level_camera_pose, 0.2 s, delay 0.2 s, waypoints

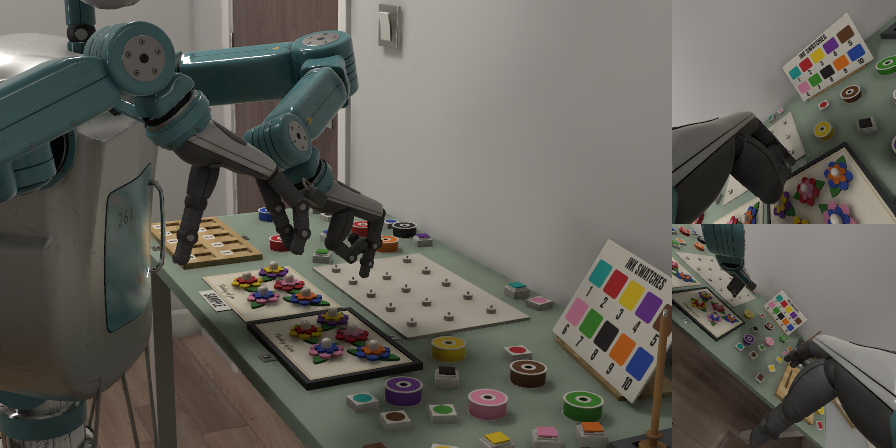R -98 301 993, 0 100 0, 91 0 41, 96, tips 15 -12 123, 21 106 124, 4 106 125. L 37 437 1337, 8 100 5, -83 10 -55, 0, tips 21 -44 80, 17 -48 125, 6 -44 74. Base. Camera 564, 0 27 96, 100 0 0
R475575498500600500591500541096t500500500i500500500m500500500 L509609584508600505417510445000t500500500i500500500m500500500 B500500500

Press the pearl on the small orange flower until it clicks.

L508606586501600501417501444000t501500501
